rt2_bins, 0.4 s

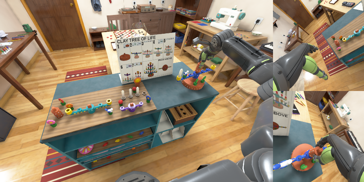R 559 -604 161, 0 -3 -100, 78 -62 2, 28, tips 16 24 124, 23 67 125, 6 67 125, -11 43 56, -22 42 51. L 377 397 265, 1 0 -100, -100 0 -1, 96, tips 15 12 123, 21 -106 124, 4 -106 125, -13 -107 122, -28 -104 102. Base. Camera 99 -25 534, 67 -21 -71, -30 -95 0

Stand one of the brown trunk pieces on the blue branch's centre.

0 129 128 121 128 128 128 220 128 128 128 128 128 128 128 128 128 128 128 128 128 128 128 128 128 128 128 128 128 0 128 128 128 128 128 128 128 128 128 128 128 128 128 128 128 128 128 128
